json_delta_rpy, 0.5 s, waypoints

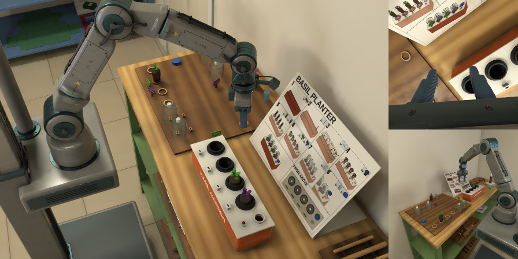R 578 -179 202, 7 -4 -100, -49 -87 0, 50. Base. Camera 112 -1039 1174, 23 65 -73, 94 -35 -1

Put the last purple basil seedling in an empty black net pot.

{"arm": {"position": {"x": 103.4, "y": 165.7, "z": -7.4}, "rotation": {"roll": -2.6, "pitch": -5.0, "yaw": 0.4}, "grip": 0.47}}
